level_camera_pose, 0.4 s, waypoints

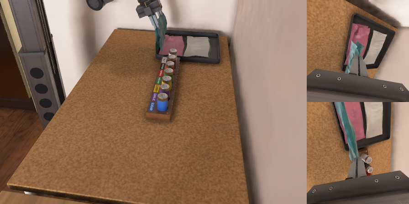R 19 503 1254, 39 92 -5, 91 -40 -10, 2. L 39 503 1433, 39 92 -5, 91 -40 -10, 2. Base. Camera 677, 0 61 80, 100 0 0
R505626563539592495591460490002 L510626608539592495591460490002 B500500500

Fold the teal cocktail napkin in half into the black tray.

R503625563540592495591460490006 L508625608540592495591460490000 B498500500
